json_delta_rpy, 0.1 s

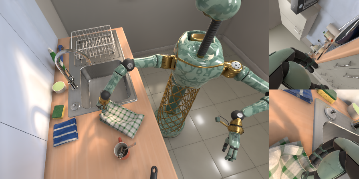R 350 -534 933, 3 26 -96, -13 -96 -26, 26, tips 12 20 105, 18 59 105, 3 59 105. L 494 178 1011, 57 -10 -82, -82 7 -57, 40, tips 13 -13 105, 18 -66 105, 4 -66 105. Camera 691 -212 1771, -54 -16 -83, -22 98 -4

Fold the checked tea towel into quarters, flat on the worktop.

{"right": {"position": {"x": -1.2, "y": -2.5, "z": 4.2}, "rotation": {"roll": -1.6, "pitch": 0.2, "yaw": 0.9}}}
